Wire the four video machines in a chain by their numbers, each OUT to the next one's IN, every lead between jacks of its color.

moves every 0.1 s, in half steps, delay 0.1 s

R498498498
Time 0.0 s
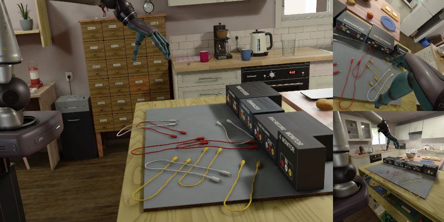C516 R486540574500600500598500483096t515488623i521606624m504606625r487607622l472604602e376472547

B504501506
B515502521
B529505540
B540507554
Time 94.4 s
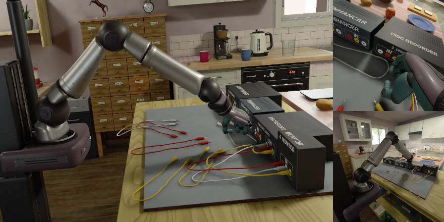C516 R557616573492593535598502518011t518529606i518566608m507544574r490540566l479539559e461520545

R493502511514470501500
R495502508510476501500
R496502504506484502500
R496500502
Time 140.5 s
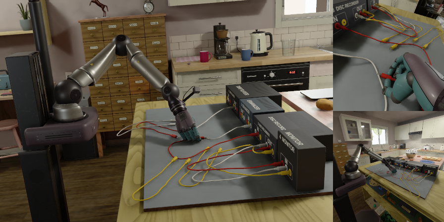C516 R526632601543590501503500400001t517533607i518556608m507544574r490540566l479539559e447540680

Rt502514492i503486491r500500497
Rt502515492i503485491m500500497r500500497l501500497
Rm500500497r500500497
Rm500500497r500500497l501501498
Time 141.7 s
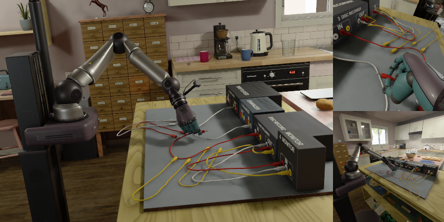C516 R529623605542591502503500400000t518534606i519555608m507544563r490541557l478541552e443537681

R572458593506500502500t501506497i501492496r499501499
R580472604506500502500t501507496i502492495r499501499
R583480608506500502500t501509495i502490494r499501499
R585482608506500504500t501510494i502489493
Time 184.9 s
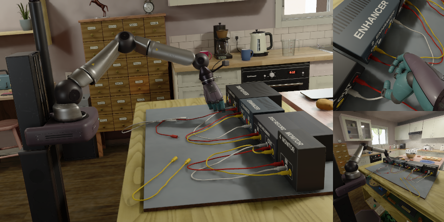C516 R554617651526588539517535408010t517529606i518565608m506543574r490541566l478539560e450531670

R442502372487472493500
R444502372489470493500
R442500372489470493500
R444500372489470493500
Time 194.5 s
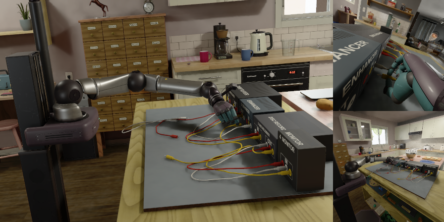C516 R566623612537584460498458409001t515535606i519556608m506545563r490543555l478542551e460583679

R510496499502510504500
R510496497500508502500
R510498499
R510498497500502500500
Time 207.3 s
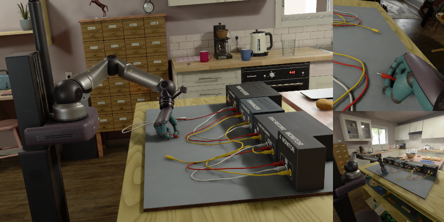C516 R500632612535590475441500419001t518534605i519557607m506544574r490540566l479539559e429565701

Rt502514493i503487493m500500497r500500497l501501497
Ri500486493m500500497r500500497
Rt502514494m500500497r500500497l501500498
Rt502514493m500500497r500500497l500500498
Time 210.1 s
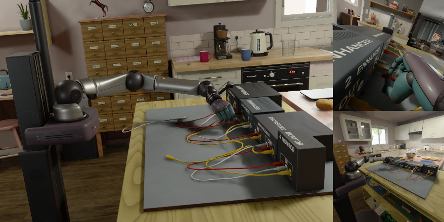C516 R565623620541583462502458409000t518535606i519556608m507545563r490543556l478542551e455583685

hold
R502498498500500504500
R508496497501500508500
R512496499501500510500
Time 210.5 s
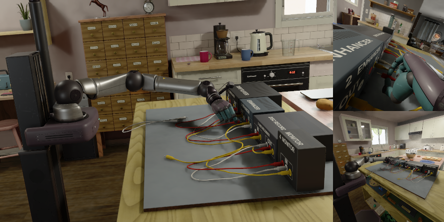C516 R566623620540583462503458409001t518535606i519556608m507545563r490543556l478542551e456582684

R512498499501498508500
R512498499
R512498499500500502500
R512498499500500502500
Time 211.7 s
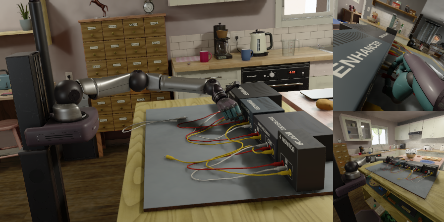C516 R571623620536585462505458410000t518535606i520556608m507545563r490543556l478542551e461582678

Rt502513493i501487491
R502500500t503518490i503483488
R504498500t503519489i504482488
R508498501t503521487i504480485
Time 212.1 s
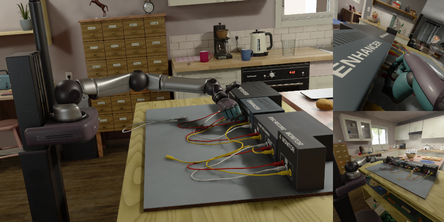C516 R571623620536585462505458410000t518535606i519556608m507545563r490543556l478542551e461582678

R510498503i505480485
R512498503
R514498503
R514496503
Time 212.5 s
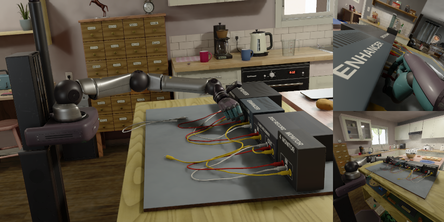C516 R572623620536585462505458410000t517536606i519556608m507545563r490543556l478542551e463582676

R512496505
R511496507
R509498507
R509502507
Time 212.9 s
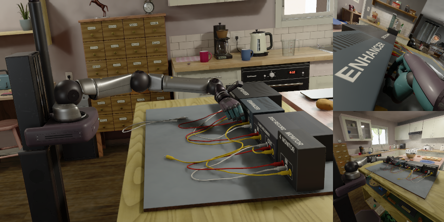C516 R573623620536585462504458409000t517536606i518556608m507545563r490543556l478542551e464582675

R508502505
R506502504
R506500504
R506498504
R502498500
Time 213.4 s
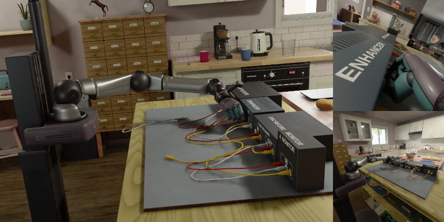C516 R573623620536585462504458409000t517536606i518556608m507545563r490543556l478542551e464582675

R498498498
hold
hold
R498498500
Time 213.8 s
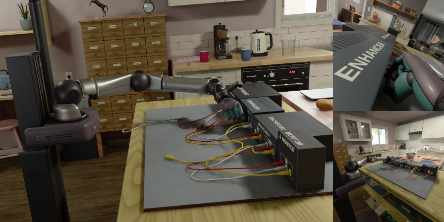C516 R573623620537585462505458410000t517536606i519556608m507545563r490543556l478542551e463582676

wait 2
Rt504519489i505481486
Rt502509496i502490495
Rt500499500i500500501
Rt500497500i500502500
Rt500495501i500504499
R498500498t500495500i499507498m500499504r500499502l500499501
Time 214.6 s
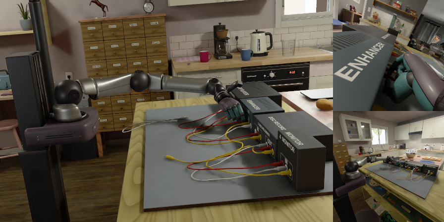C516 R573623621537585462505458410004t517533606i518559609m507545563r490543556l478542551e463582676

Rt500498500m500498507r500498506l501498505
Ri499503500m500498507r500499505l500499504
Rt500501500m500500506r500499503l501498504
R494490496i500499500m500501505r500498504l501498503
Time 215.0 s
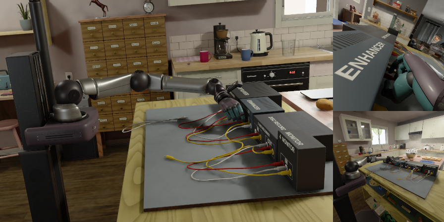C516 R573623621537585462505458410008t517531606i518564608m507543570r490541561l478540555e463582676

R488482497t500498500i500502500l501499503
R472470496500498500500
R453462494r500500502e463478545
R438464483504488504500l500500501e448462556
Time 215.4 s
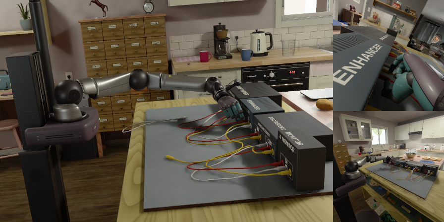C516 R570620620537585463506458410011t517529606i518566608m507544574r490539565l479539558e459579680

R431472467511476507500r500501501l500500501
R432482455515466511500r500501501l500500501
R436490449517460515500
R442494448515458517500
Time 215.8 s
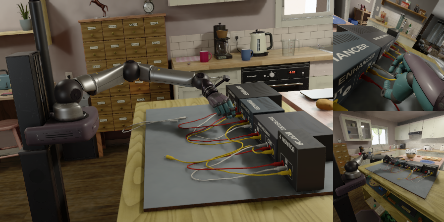C516 R559616614537589475523465409011t517529606i518566608m507544574r490540566l479539559e451566687

R448496450515456517500
R452498450513456517500
R454498451512456519500
R454498451510456519500
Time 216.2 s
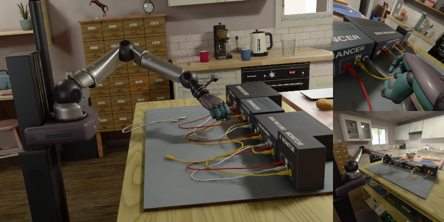C516 R551616607531595491548476416011t517529606i518566608m507544574r490540566l479539559e451540677

R454496453510456521500
R456496453508456519500
R456496453508456519500
R456496453506454520500
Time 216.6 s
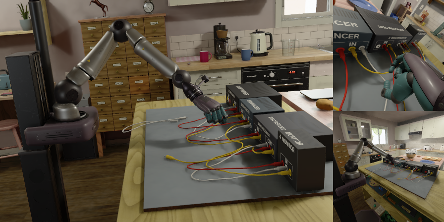C516 R543617599520598502570487430011t517529606i518566608m507544574r490540566l479539559e450517651

R458494453505454518500
R456494451503452516500
R456496451503452514500
R454498451505452512500e446480330
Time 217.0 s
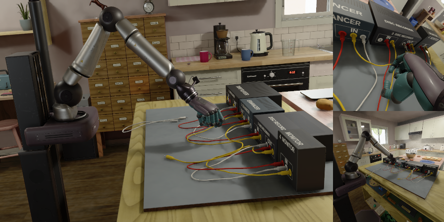C516 R536617591509599507587496451011t517529606i518566608m507544574r490540566l479539559e445507620

R454498451507452509500e443496338
R454500451507452508500e439508342
R456500451508450503500e438518346
R454502451508450503500e436530353
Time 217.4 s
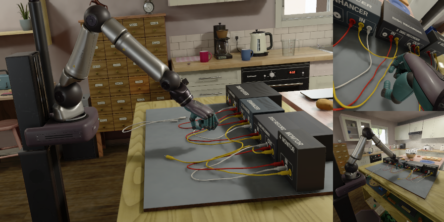C516 R529617583501599511597502477011t517529606i518566608m507544574r490540566l479539559e436507594

R456502451512452501500e437538365
R454502451512452501500
R454504451514452499500
R454504453516452499500
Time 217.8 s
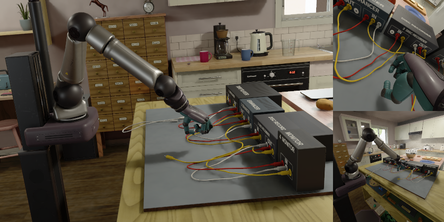C516 R521617575496598517600503506011t517529606i518566608m507544574r490540566l479539559e426513573

R454506453518454499500
R456504453518454501500
R456506453516454503500
R456506455516454505500
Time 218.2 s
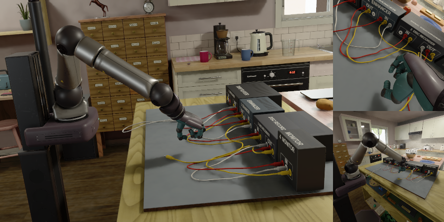C516 R514618568490596525595502532011t517529606i518566608m507544574r490540566l479539559e421523559

R454506455514454505500
R454506457514454505500
R454504457515452507500
R459504461513456507500
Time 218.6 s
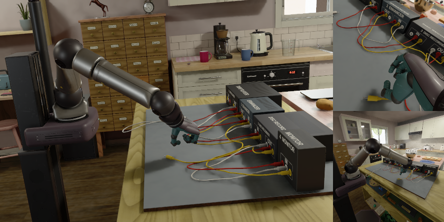C516 R507619560480594529583500556011t517529606i518566608m507544574r490540566l479539559e422533552

R463504465511462507500
R472504474508470505500
R476502480506478506500
R485500489504486504500
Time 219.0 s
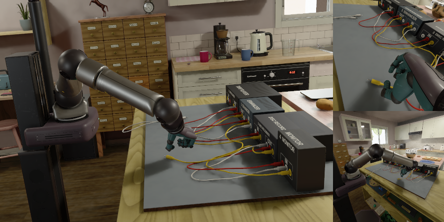C516 R502620554471591529570499571011t517529606i518566608m507544574r490540566l479539559e425540549

hold
hold
hold
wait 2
R498498504
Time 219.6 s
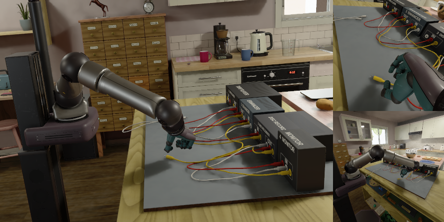C516 R501620553469591529568500573011t517529606i518566608m507544574r490540566l479539559e426541549

R498498506
hold
hold
hold
R494508506
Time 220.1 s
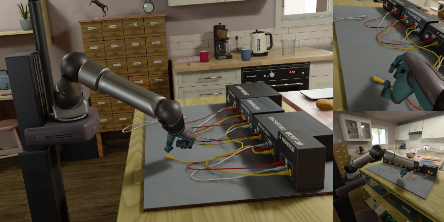C516 R501620554469591529568500573011t517529606i518566608m507544574r490540566l479539559e426541549

R489518511
R481534518
R478546522498500500500t500505500i500495500
R480552522
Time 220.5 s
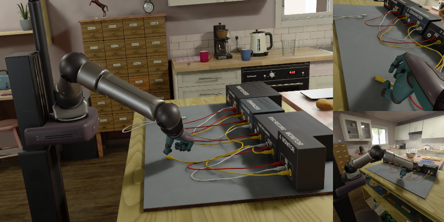C516 R499625556469591529568500573010t517530606i518565608m507544574r490540566l479539559e425541549

R483548517i500495500
R489536511i501495500
R491522509t500501500i501495500
Rt500501500i501495500
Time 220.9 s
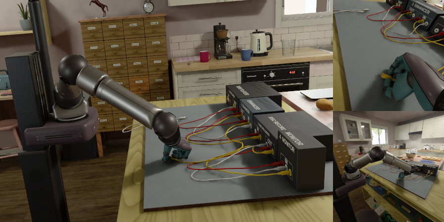C516 R497632558469591528568500573002t517534606i519558608m507544574r490540566l479539559e425543548

Rt500498500i500499500
Rt501504498i501495497m500500499r500500499l500500499
Rt502510495i502490494m500500497r500500497l501500497
Rt502514493i502487492
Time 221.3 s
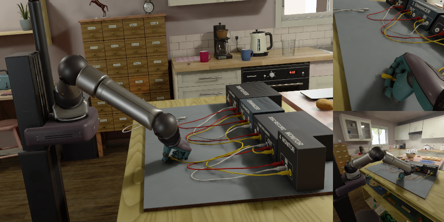C516 R497632558469591528568500573001t518534605i519556607m507544573r490540565l479539558e425543548

Rm500500497r500500497l501501497
Rt501514493i501486492m500500497r500500497l501501497
Rm500500497
R498500502t502514493m500500497r500500497l500500498
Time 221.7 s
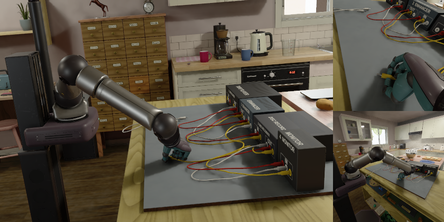C516 R497632558469591528568500573000t517535606i520556607m507544569r490540561l479540555e425543548

R498494502m500500497l500500498
R498486500m500500497r500501497l500500498
R498472500m500500497l500501498
R498458502t502509495i501491495m500500497r500501498
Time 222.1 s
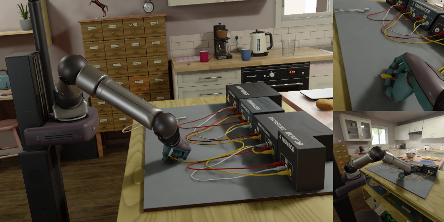C516 R497631558469591528568500574000t517535606i520556608m507544565r490541558l479540552e424542548

R498446502t501506497i500494497m500501498r500501498l500501499
R498444502l500501499
R498450502t501506497r499501499
R498462502r499502499
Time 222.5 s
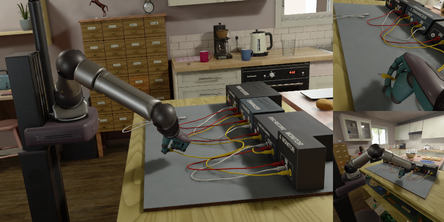C516 R497622558469591528568500573001t518535606i519556608m507545563r490542556l478541551e423538550

hold
hold
R498496502
hold
hold
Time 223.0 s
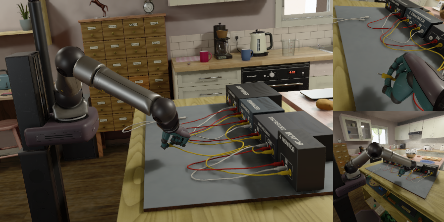C516 R497620558469591528568500573001t518535606i519556608m507545563r490543556l478542551e422536550

B500501500
B500510500
B501525500
B501542500
B501554500
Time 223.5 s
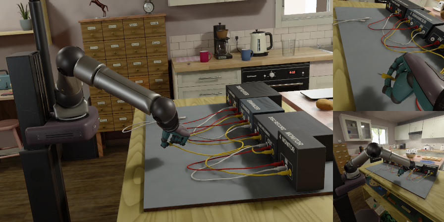C516 R496620566469591529568500573001t518535606i519556608m507545563r490543556l478542551e422536559

B501559499
B502559499
B501553499
B501542500
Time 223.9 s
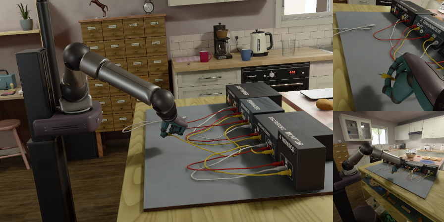C516 R495619591469591528568500573001t518535606i519556608m507545563r490543556l478542551e421536583

B501527500
B501512500
hold
hold
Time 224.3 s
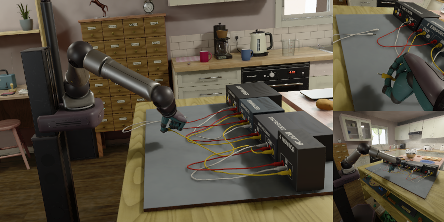C516 R495620598469591528568500573001t518535606i519556608m507545563r490543556l478542551e421536590

hold
hold
hold
hold
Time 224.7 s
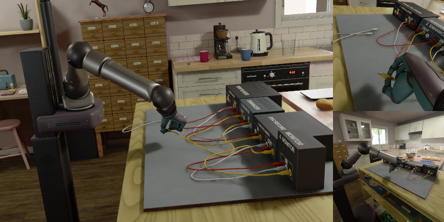C516 R495620598469591528568500573001t518535606i519556608m507545563r490543556l478542551e421536590

hold
hold
R503498508498506498500
R507496515498512498500
R516494527496520496500
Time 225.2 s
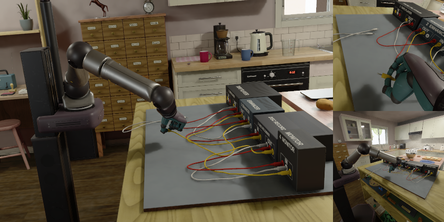C516 R495620598470591529569500572001t518535606i519556608m507545563r490543556l478542551e420536590

R523492536494526494500
R530492546489536493500
R536490553487542493500
R539490557485546493500t501507497i502493496
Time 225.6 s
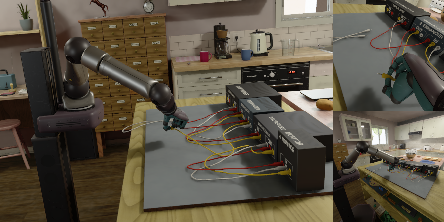C516 R500619604477593529580501560001t518535606i519556608m507545563r490543556l478542551e417529594

R541490559486546495500t501506497
R541490559486548495500t501508496i501492495
R541490559486548495500t501509495i501491494
R541490559486548495500t501508496i501492495
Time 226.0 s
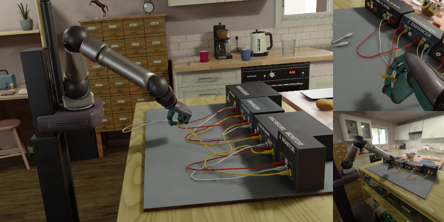C516 R507618614487596526593502536001t518535606i519556608m507545563r490543556l478542551e417519602

R539490559486546497500t501507497i502493496
R541490561486546499500t501506497i501494496
R541490561486546501500
R541490561484548501500t501507497i501493496
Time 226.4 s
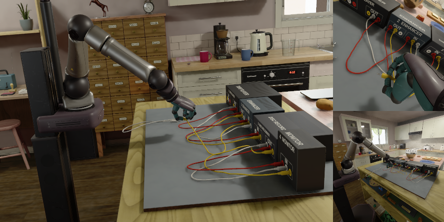C516 R514616623495598521599503510001t518535606i519556608m507545563r490543556l478542551e422510616

R541490559484546501500t501508496i501492495
R541488557486546501500t501510495i501490494e555464640
R538488555490544499500t502512494i502488493e551476638
R538490553492544497500t502513493i503487492e545486639
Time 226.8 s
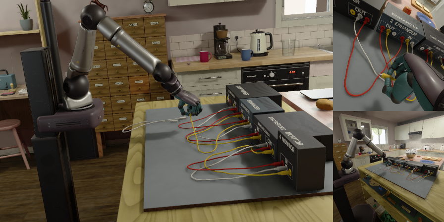C516 R522615633498599514598504483001t518535606i519556607m507545563r490543556l478542551e431503639

R536492555494544494500t502514492e544494645
R539494557495544492500i503487491
R541494557497546488500
R541496557499546484500
